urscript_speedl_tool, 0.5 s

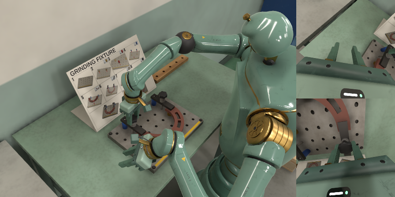R -35 841 741, -1 100 0, -59 -1 -81, 35. L -55 803 523, -71 69 16, 23 1 97, 39. Base. Camera 960, 2 70 72, 100 -3 0

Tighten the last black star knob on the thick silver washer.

speedl(in_tool([-0.001, 0.001, 0.000, -0.01, 0.00, 0.00]), a=5) # right
rq_move(144) # right
speedl(in_tool([0.000, 0.000, 0.000, 0.00, 0.00, 0.00]), a=5) # left
rq_move(166) # left
set_base([0.000, 0.000, -0.002])
